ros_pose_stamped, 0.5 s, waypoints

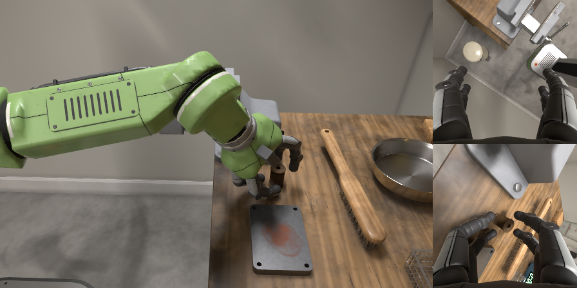R 686 -3 934, 47 40 -79, 60 51 62, 32, tips 18 -24 146, 18 24 147, -18 24 147, -18 -23 147. L 535 349 1170, 13 -17 -98, -82 -57 -1, 126, tips 18 74 147, 18 -74 147, -18 -74 147, -18 74 147. Camera 594 -474 1330, -2 81 -59, 100 3 1
right_pose: {position: {x: 0.6856, y: -0.0034, z: 0.9338}, orientation: {x: 0.397, y: 0.858, z: 0.295, w: 0.137}}
right_gripper: {position: 0.0317}
right_thumb: {thumb_x: 0.0184, thumb_y: -0.0240, thumb_z: 0.1464}
right_index: {index_x: 0.0184, index_y: 0.0237, index_z: 0.1468}
right_middle: {middle_x: -0.0184, middle_y: 0.0235, middle_z: 0.1468}
right_ring: {ring_x: -0.0184, ring_y: -0.0234, ring_z: 0.1467}
left_pose: {position: {x: 0.5348, y: 0.3492, z: 1.1699}, orientation: {x: 0.882, y: -0.459, z: 0.097, w: 0.046}}
left_gripper: {position: 0.1261}
left_thumb: {thumb_x: 0.0184, thumb_y: 0.0740, thumb_z: 0.1466}
left_index: {index_x: 0.0184, index_y: -0.0741, index_z: 0.1465}
left_middle: {middle_x: -0.0184, middle_y: -0.0741, middle_z: 0.1465}
left_ring: {ring_x: -0.0184, ring_y: 0.0741, ring_z: 0.1465}

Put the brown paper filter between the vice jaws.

right_pose: {position: {x: 0.6881, y: -0.0005, z: 0.9295}, orientation: {x: 0.397, y: 0.858, z: 0.295, w: 0.138}}
right_gripper: {position: 0.0255}
right_thumb: {thumb_x: 0.0184, thumb_y: -0.0190, thumb_z: 0.1464}
right_index: {index_x: 0.0184, index_y: 0.0177, index_z: 0.1468}
right_middle: {middle_x: -0.0184, middle_y: 0.0175, middle_z: 0.1468}
right_ring: {ring_x: -0.0184, ring_y: -0.0184, ring_z: 0.1467}
left_pose: {position: {x: 0.5344, y: 0.3490, z: 1.1701}, orientation: {x: 0.882, y: -0.458, z: 0.097, w: 0.046}}
